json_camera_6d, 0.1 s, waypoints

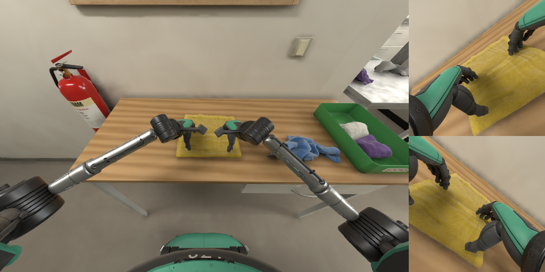R 95 17 584, -13 59 80, -12 -81 57, 79, tips 15 0 124, 21 95 127, 4 93 125, -13 93 121, -28 94 107. L -58 12 590, 14 60 79, -12 80 -58, 79, tips 15 -1 124, 21 -94 125, 4 -96 125, -12 -94 122, -28 -98 106. Base. Head 0 43. Camera 1316, 0 -66 -75
{"right": {"position": [0.095, 0.017, 0.584], "rotation": [-0.984, 0.019, -0.175, -0.118, -0.810, 0.574], "gripper": 0.079, "thumb": [0.015, 0.000, 0.124], "index": [0.021, 0.095, 0.127], "middle": [0.004, 0.093, 0.125], "ring": [-0.013, 0.093, 0.121], "little": [-0.028, 0.094, 0.107]}, "left": {"position": [-0.058, 0.012, 0.590], "rotation": [0.983, 0.010, -0.182, -0.116, 0.804, -0.584], "gripper": 0.079, "thumb": [0.015, -0.001, 0.124], "index": [0.021, -0.094, 0.125], "middle": [0.004, -0.096, 0.125], "ring": [-0.012, -0.094, 0.122], "little": [-0.028, -0.098, 0.106]}, "base": [0.000, 0.000, 0.000], "head": [-0.001, 0.751]}

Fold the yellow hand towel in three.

{"right": {"position": [0.100, 0.024, 0.577], "rotation": [-0.984, 0.007, -0.177, -0.111, -0.801, 0.588], "gripper": 0.077, "thumb": [0.015, 0.005, 0.124], "index": [0.021, 0.103, 0.125], "middle": [0.004, 0.088, 0.125], "ring": [-0.013, 0.088, 0.121], "little": [-0.027, 0.090, 0.108]}, "left": {"position": [-0.063, 0.023, 0.580], "rotation": [0.982, -0.005, -0.188, -0.109, 0.800, -0.590], "gripper": 0.070, "thumb": [0.015, -0.006, 0.124], "index": [0.021, -0.088, 0.125], "middle": [0.004, -0.091, 0.125], "ring": [-0.012, -0.090, 0.122], "little": [-0.028, -0.090, 0.109]}, "base": [0.000, 0.000, 0.000], "head": [0.005, 0.749]}
